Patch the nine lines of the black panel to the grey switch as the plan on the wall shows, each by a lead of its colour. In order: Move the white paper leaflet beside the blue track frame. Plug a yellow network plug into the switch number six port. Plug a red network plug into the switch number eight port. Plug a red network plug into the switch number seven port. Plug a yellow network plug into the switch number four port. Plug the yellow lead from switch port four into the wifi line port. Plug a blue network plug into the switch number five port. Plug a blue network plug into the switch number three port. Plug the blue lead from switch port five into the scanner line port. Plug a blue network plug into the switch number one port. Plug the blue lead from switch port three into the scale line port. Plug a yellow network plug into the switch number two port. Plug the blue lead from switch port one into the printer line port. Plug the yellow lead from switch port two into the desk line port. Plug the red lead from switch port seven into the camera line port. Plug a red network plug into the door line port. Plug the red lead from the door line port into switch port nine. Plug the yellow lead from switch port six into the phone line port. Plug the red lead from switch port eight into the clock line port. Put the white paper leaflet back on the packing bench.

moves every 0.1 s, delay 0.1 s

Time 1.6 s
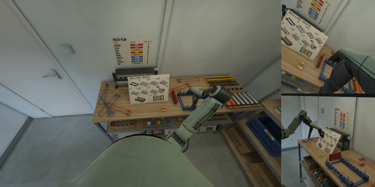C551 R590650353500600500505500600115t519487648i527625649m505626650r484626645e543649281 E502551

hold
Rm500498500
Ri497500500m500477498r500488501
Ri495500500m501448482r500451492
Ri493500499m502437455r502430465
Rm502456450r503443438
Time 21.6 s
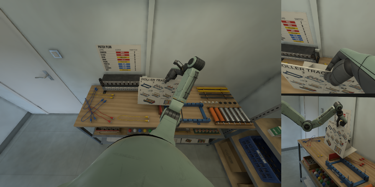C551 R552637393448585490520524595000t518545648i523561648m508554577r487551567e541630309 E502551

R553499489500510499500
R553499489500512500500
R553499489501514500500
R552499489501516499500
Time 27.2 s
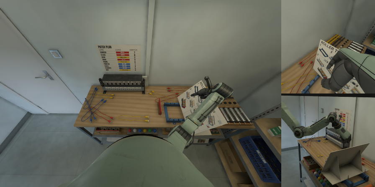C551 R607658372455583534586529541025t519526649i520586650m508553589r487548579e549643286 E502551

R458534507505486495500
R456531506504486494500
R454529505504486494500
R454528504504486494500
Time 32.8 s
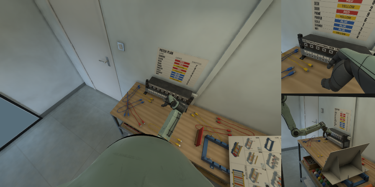C551 R553696379461589523550500587025t519526649i520586650m508553589r487548579e515663268 E502551

B500500436
R500500500 B500500436
B500500437
B500500440
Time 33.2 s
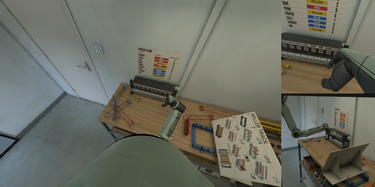C551 R553697378461589523550500587025t519526649i520586650m508553589r487548579e515663268 E502551

B500500444
B500500450
B500500457
B500500464
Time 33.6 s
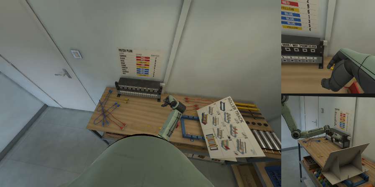C551 R553696378461589523550500587025t519526649i520586650m508553589r487548579e515663268 E502551

R499500500 B500500472
B500500481
B500500491
R498500501 B505500498
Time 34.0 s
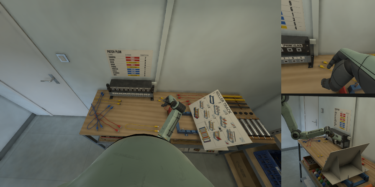C551 R553696379461589523550500587025t519526649i520586650m508553589r487548579e515663268 E502551

B515500501
B524500501
B525500501
B517500500
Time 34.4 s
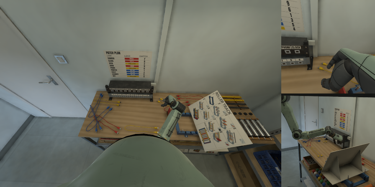C551 R553696379461589523550499587025t519526649i520586650m508553589r487548579e515663269 E502551

hold
R500496494
hold
hold
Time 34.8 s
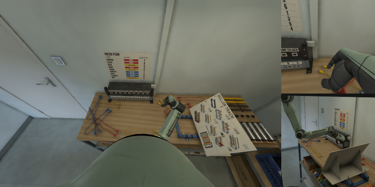C551 R553697378461589522550500587025t519526649i520586650m508553589r487548579e515663268 E502551

hold
hold
hold
hold
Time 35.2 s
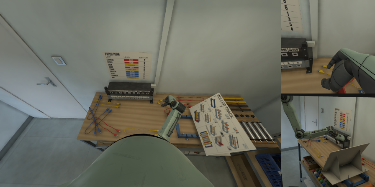C551 R553697378461589523550500587025t519526649i520586650m508553589r487548580e515663267 E502551

hold
R500499501t500501500
R500492503t500504500i500496500
R501486503t500503500i500497500
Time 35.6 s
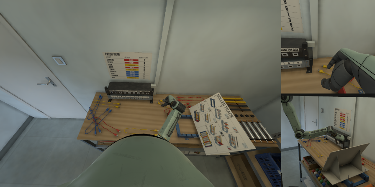C551 R553696379461589523550500587025t519526649i520586650m508553589r487548579e515663268 E502551

R502491504t501511498i501489498m500500498r500500498
R504503508t500501500i500497500m499500500r500500501
R507517516t500503499i500496499r500500501
R509528522500501500500t501510498i502489498m500500498r500500498
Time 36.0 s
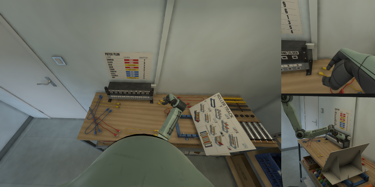C551 R554693381461589523550500587013t520534648i521579649m508553588r487548579e517662271 E502551

R509533523t500498500i500501500m500500501r500500499
R508533520501502500500t499496501i499505501r500500501
R505531514t499493502m500500502r500500502
R503530508500501499500
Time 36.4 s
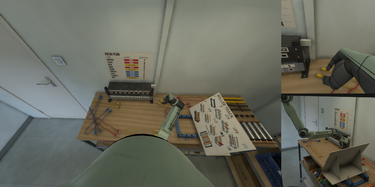C551 R557707390460589523551500586013t520534648i521578649m508552589r487548579e520659277 E502551

R502525504500501499500
R500521501
R500512500
hold
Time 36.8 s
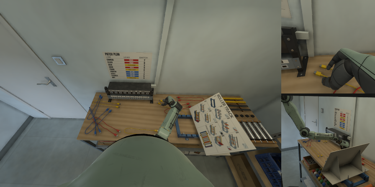C551 R558718393461589523552500586017t519531649i520580650m508553590r487548580e522657280 E502551

hold
hold
R494505508
R488511517
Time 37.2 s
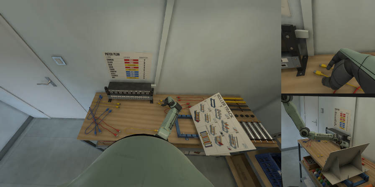C551 R559719393461589524552500586017t519531649i520580650m508553590r487548580e522657280 E502551

R486518520
R487523518
R492522512
R496517505500500500500
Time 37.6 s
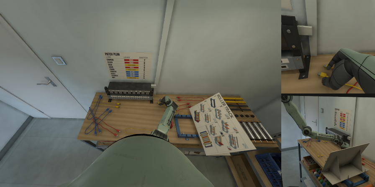C551 R553727400461589523552500586017t519531649i520580650m508553590r487548580e523654287 E502551

R499509501
hold
hold
hold
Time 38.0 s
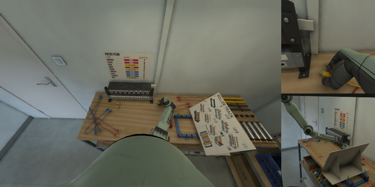C551 R552731402461589523552500586017t519531649i520580650m508553590r487548580e523652290 E502551

R500501500
R500502500
R500503500
R500504500
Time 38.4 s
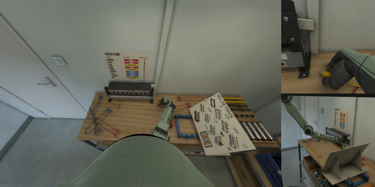C551 R552732402461589523552500586017t519531649i520580650m508553590r487548580e524652290 E502551

R500505500
R500505500
R500500500
hold
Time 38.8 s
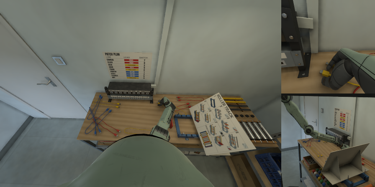C551 R552733402461589523552500586017t520531649i520580650m508553590r487548580e524651291 E502551

hold
hold
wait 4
R500501500t500503500i500499500
Rt499506500i500496500
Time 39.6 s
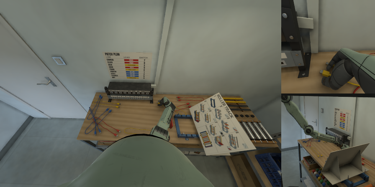C551 R552733402461589523552500586017t520531649i520580650m508553590r487548580e524652291 E502551

hold
Rt499506499i500496500
Rt499506499i500496500
Rt499505500i500496500
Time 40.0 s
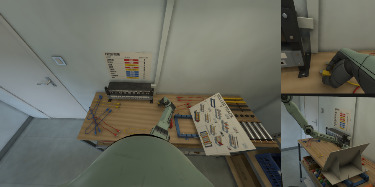C551 R552733402461589523552500586010t520536649i521577650m508552590r487548580e524652291 E502551

Ri500496500
Rt499504500i500496500
Rt499506499i500495500
Rt500507498i501495498
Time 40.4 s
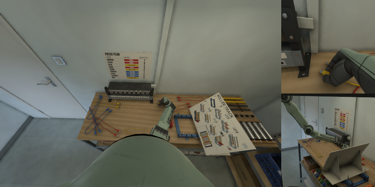C551 R552733402461589523552500586004t520539649i521572650m508552590r487548580e524652291 E502551

Rt501518494i503484494m500500497r500500497
Rt503528489i505474489m500499496r500500496
Rt503530487i505471487m500500496
Rt502527489i503473488m500500496r500500497
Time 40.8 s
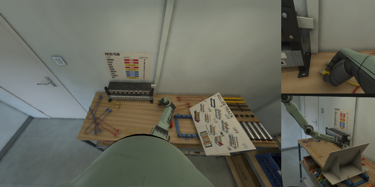C551 R552733402461589523552500586000t520542648i523571650m508552587r487549577e524652291 E502551

R500499500t502518494i499480492m500500496r500500497
R499494501t503513496i500484494m500500496r500500497
R498487501t504512496i502486495m500500496r500501497
R494478499500502500500i502487496m500500496r500501497
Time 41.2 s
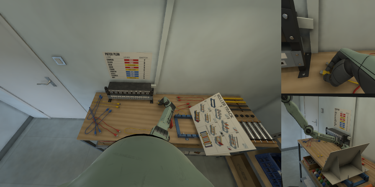C551 R552732402461589523552500586001t519542648i521571650m508552582r487549573e524652290 E502551

R488473497499504500500t503514496m500500496r500501497
R477479492498508499500t502516495i502486495r500501497
R468488489498512498500t502519494i503482493m500501498r500501497
R461493486498513498500t503521493i504479492r500501498
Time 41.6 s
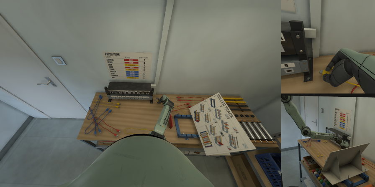C551 R547722401463590525558501582001t520542648i521571650m508553577r487550570e517657283 E502551

R457494485499513498500t504524491i504476490m500501499r500501499
R455491484499514498500t504527490i505474489
R455488486498514498500t505530488i506471487
R452486493497514498500
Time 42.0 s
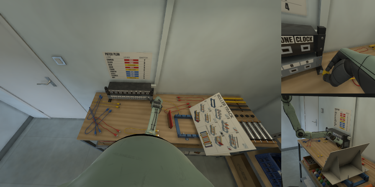C551 R529719394472591530574500568001t520542648i521571650m508554576r486551568e504664270 E502551

R448488500497514498500
R449494504497515499500
R452499505498517500500
R460502503500518501500
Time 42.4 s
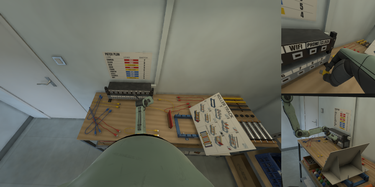C551 R508714393482593532587500549001t520542648i521571650m508554576r486551568e497664270 E502551

R468503500503518502500
R473502499504518502500
R476500500503517501500
R476497502503517501500
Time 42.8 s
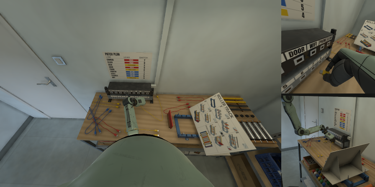C551 R493715394491591539597500523001t520542648i521571650m508554576r486551568e490662277 E502551

R476496504503518501500
R477500506502516501500
R481504507501513500500
R488510506500509500500
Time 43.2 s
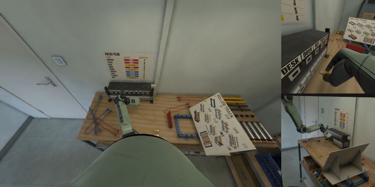C551 R484714396501589545600500497001t520542648i521571650m508554576r486551568e482657286 E502551

R494514506500505500500t505527490i505474489
R498510503t504524491i504477490
R500503501t505527490i505474489
Rt504526490
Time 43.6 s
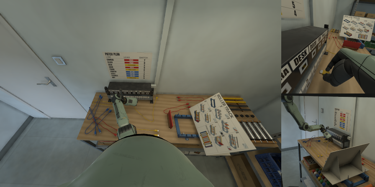C551 R480718398506589545599500488001t520542648i521571650m508554576r486551568e477652294 E502551

Rt503519493i503481493m500501499r500501499
Rt503513496i502487496
R500500501
R499501506500499500500
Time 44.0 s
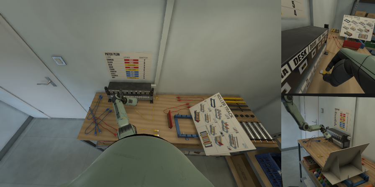C551 R480718398505589545599500488002t520542648i521571650m508555575r486552567e477652294 E502551

R499501511500498499500m500499500
R499500511
R499500509
R500500507
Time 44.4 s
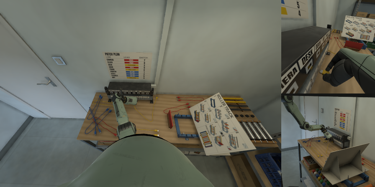C551 R480719402505589545599499490002t521542648i521571650m508554575r486552567e476649297 E502551

R501500507
R501501506500501500500
R500500506500503500500t502514495i502484494r500500501
R500500505t503518494i503481493
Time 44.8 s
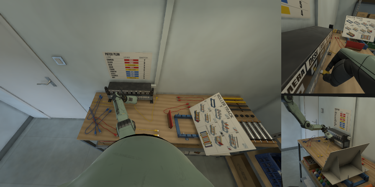C551 R480719404506589545599499489002t520542648i521572650m508554575r486552567e475647301 E502551

Rt504521493i504478492
R500500503t505524491i505476490
Rt505527490i505473489
Rt506529488i504469486
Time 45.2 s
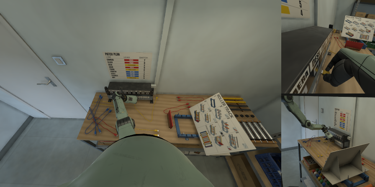C551 R480719405507589545599499487001t520543648i523571650m508554575r486552568e474645303 E502551

hold
hold
R499501504500502500500i506470486
R498501507501504500500t508537483i508462480m500500501
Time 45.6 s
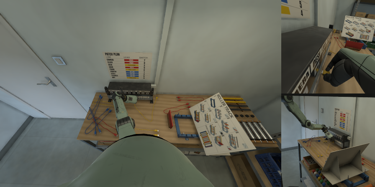C551 R480719405507589545599499487000t519543648i521571650m508554575r486552568e474645303 E502551

R498500510501504500500t509538482i509460479
R498500511500503500500t510538481i509460478
R498500512500503500500
R499501511500503501500t507539481i508460479
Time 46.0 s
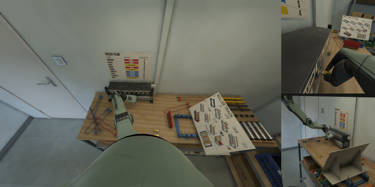C551 R480719408510589544598499481000t518544648i521571650m508554576r486552568e472639310 E502551

hold
hold
hold
R500501504501499500500t505520493i504478492
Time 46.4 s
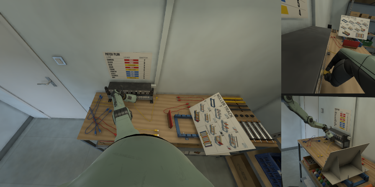C551 R480719409511589544598499478000t516545647i521572650m508554576r486552568e470634315 E502551

R500500500t501500500i500499500
R500500500i499500500
Rt500499500i499500500
Ri500500499
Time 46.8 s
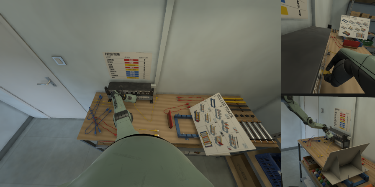C551 R480719407510589544598499479002t516543648i521574651m508554576r486552568e471637311 E502551

R500499499t500501499i500499499
R498494498499499500500t500498499i500502499
R495489496498497500500t502492500i500505499m500500502r500498504
R490488493495492500500t503492501i500505499m500501505r500499506
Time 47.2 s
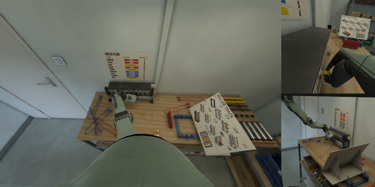C551 R479718407510589544598499479004t516542647i521575650m508554576r486552568e472639309 E502551

R486491490492487501500i499504500m500499505r500499506
R484495490490485501500t502495501i499504501m500498509r500499506
R484499491490484501500i499501501m500499505r500498505
R485502492490484501500m500502504r500498504
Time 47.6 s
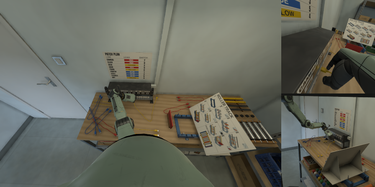C551 R473714403502594535600499496014t519534648i520581650m508553583r487550575e473645302 E502551

R486503493490484502500i500499500m500500503r500499503
R486504493491484502500m500499504
R487504493491483501500m500500502
R487504493491483501500m500500501
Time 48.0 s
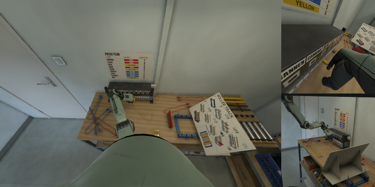C551 R466715399494598520598502521017t519531648i520582650m508552588r487548580e474648298 E502551

R488504493491484501500
R489504493491484502500
R489504493490484502500
R490504493490484502500
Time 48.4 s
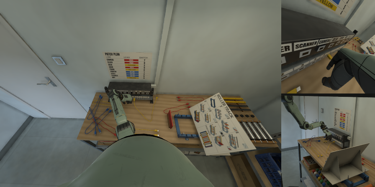C551 R461717395489599504589508544017t519531648i520582650m508552589r487549580e475649296 E502551

R491503493491484503500
R492502492491484503500
R492502492490484503500
R493502492490484504500
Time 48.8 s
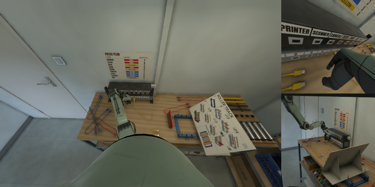C551 R457719391487598486575519563017t519531648i520582650m508552589r487549580e476650297 E502551

R494501492490485504500
R495500492490485505500
R495499492490484505500
R495499491491484505500
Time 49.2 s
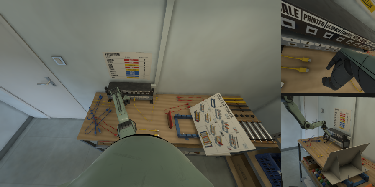C551 R454719387487594468557534575017t519531648i520582650m508552589r487549580e477648299 E502551

R495498491492484505500
R496498491492484505500
R496498491492484505500
R496498491493484505500
